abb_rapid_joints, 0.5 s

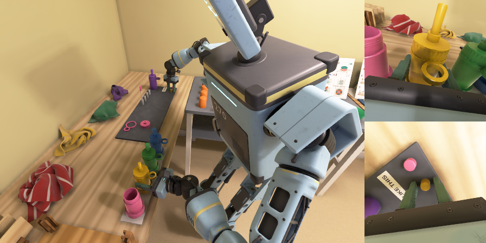R joints 108 109 -126 65 107 -57 -91, 103 -792 27, 0 0 -100, -66 75 0, 36. L joints 61 33 -95 110 -46 -46 -83, 453 -10 71, 78 -60 -17, -61 -79 -1, 58. Torso joints 471. Base. Camera 445 464 718, -26 -75 -61, -95 32 1
T_ROB_R: MoveAbsJ [107.6,109.2,-126.4,65.3,107.4,-57.3,-90.7], vmax, fine, tool0;
T_ROB_R: g_MoveTo 36.2;
T_ROB_L: MoveAbsJ [61.4,32.6,-94.8,109.8,-46.1,-46.3,-82.7], vmax, fine, tool0;
T_ROB_L: g_MoveTo 57.7;
Set_torso [471.2];
Set_base [0.0,0.0,0.0];

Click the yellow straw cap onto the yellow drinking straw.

T_ROB_R: MoveAbsJ [107.0,109.6,-125.2,66.0,106.8,-57.7,-90.2], vmax, fine, tool0;
T_ROB_R: g_MoveTo 9.2;
T_ROB_L: g_MoveTo 47.9;
Set_base [0.1,0.0,0.0];
